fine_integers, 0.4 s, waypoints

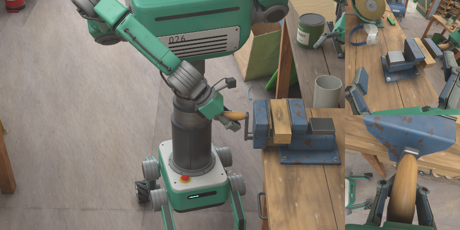R 528 3 983, 18 63 -75, 96 -27 0, 0. L 476 318 1127, 73 -59 -35, -45 -80 40, 116. Camera 1750 -424 2006, -78 16 -60, 22 97 -3
52825,276,98348,-20712,-15776,-7771,0,47584,31806,112709,21629,-2578,12727,11598

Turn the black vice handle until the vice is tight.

59110,-1783,92977,-20746,-15716,-7799,7,47728,31685,112708,21640,-2593,12728,11600
